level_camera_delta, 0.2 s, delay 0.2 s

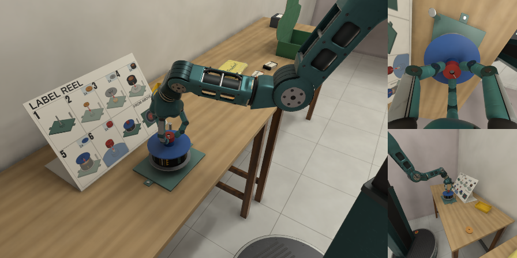R -75 564 685, 0 100 1, 69 0 -72, 32, tips 0 -25 151, 21 12 151, -20 12 152. Base. Camera 687, 0 62 79, 100 -1 0

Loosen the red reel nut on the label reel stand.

R499499500499504500502t500499500i501501500m499500500 B500500500
